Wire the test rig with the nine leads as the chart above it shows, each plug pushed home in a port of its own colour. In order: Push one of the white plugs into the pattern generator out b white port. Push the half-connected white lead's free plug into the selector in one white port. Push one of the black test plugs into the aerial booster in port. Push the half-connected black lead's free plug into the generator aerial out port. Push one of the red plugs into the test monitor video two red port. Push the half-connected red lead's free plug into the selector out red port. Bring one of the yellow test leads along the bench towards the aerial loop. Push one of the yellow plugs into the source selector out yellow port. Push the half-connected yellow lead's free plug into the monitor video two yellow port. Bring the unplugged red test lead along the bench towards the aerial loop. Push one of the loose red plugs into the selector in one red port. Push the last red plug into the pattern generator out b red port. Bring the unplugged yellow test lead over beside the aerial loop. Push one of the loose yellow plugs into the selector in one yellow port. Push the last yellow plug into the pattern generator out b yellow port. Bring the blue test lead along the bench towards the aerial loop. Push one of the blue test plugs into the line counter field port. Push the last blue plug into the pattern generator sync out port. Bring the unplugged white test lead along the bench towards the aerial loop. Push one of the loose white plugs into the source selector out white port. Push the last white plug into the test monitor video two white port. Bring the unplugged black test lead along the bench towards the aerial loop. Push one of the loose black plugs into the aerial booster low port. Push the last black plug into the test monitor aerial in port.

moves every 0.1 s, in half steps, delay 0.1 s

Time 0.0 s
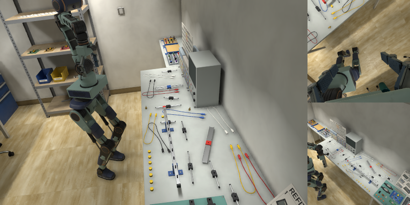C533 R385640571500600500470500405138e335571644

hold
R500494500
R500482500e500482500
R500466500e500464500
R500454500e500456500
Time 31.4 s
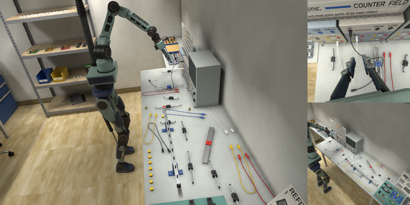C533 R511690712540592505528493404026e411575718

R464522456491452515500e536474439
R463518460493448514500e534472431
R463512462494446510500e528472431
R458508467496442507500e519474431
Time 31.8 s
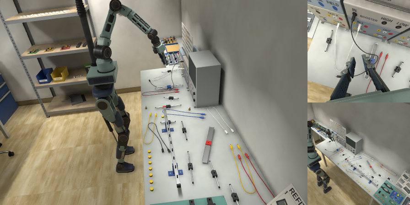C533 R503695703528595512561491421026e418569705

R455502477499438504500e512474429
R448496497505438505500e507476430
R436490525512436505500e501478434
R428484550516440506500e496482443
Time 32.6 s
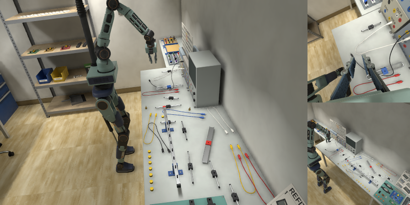C533 R477689713500592540600501496026e419560679

R453474533513468501500e490494476
R461476527513472501500e491494482
R470482518510478499500e495496487
R480488511506486500500e496498491
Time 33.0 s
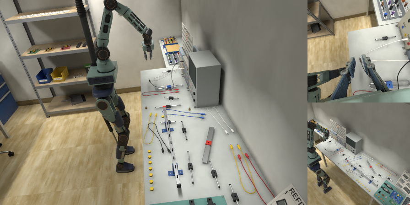C533 R467684719490588547598500520026e416558673

R489494507e498500494
R499498502500498500500
hold
hold
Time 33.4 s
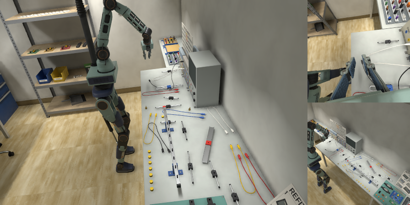C533 R465683721488587548597500525026e415557672

hold
R499520498
R499544498498500499500
R500572500496500499500
R501594502496500499500
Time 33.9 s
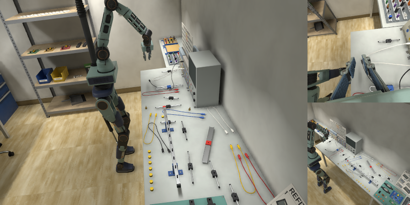C533 R465687720488587548597500525026e418559672

R502612499
R499622498502500499500
R499614498504502501500
R501594498504502501500
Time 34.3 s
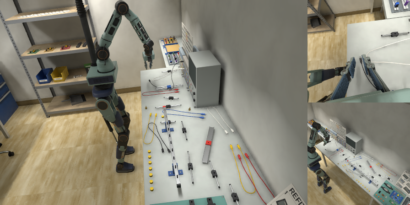C533 R465711720488588547597500525026e437570675

R499570498
R499546498502500499500
R500522500
hold
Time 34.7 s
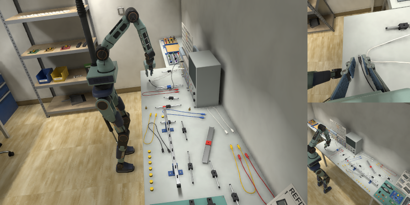C533 R465727720487586549597501525026e451582672

hold
hold
R500500500
R500504500
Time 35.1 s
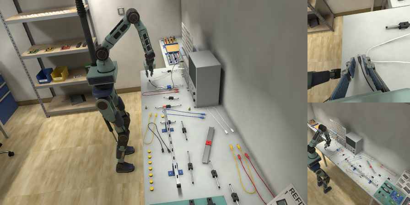C533 R465728720487586549597500524026e452583672

R498518499499502498500e514514484
R497532497499504498500e525526475
R496542493e531536475
R497542495500502500500e529538476
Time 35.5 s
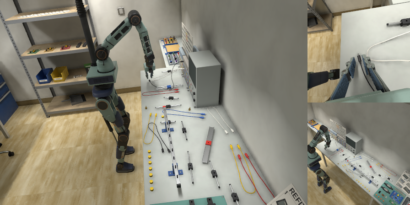C533 R464733720489587549597500523026e455586669

R497538497
R500528500500502500500
R500514500
hold
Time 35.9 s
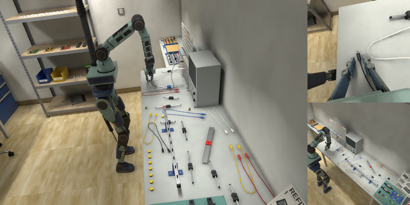C533 R464740719489586549598500522026e461594666

hold
R500500500500500500474
hold
hold
hold
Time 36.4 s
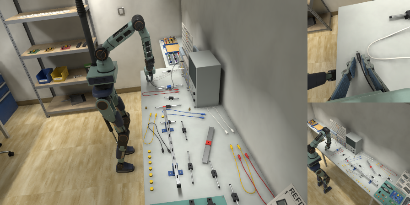C533 R464740719489586549598500522017e461594665

hold
hold
hold
hold
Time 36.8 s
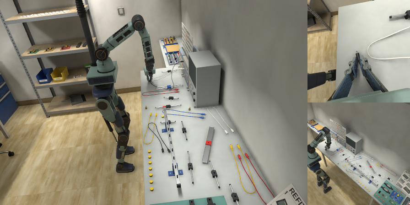C533 R464740719489586549598500522010e461594665

R495498489489500497500
R490496478478500495500
R485496465469500493500
R482494453461500492500
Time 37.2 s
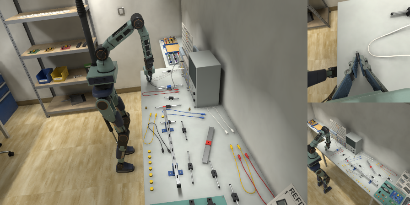C533 R463740717491590542598500522010e459591669

R482490430458500490500
R499508496499498502500
hold
hold
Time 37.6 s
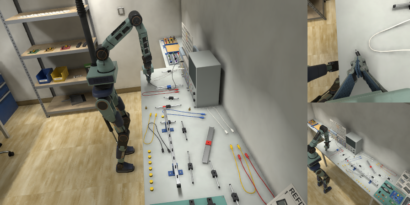C533 R462739714494594534598499522000e456588672

hold
hold
R500484500500500500526
R500466500
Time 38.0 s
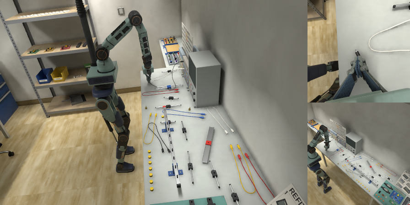C533 R462739714493594534598499522000e456588673

R499446502
R500436500
R500434500
R498440501
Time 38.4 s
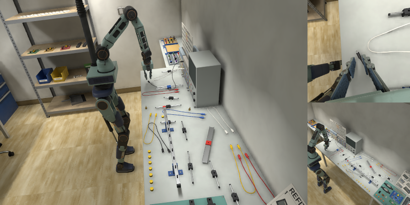C533 R462728714494594534598499522026e446578679

R500452500
R500464500
R500482500
hold
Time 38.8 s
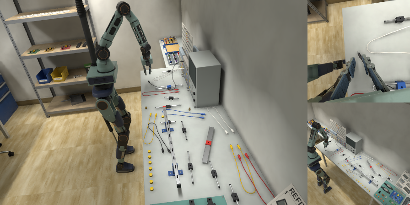C533 R462717713494594534598499522026e435570681

hold
hold
hold
B499502500
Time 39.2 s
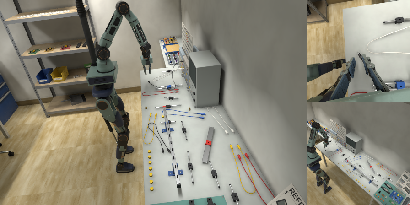C533 R462717714493594534598499522026e435569682

B494508500
B488516500
B483523500
B480528500
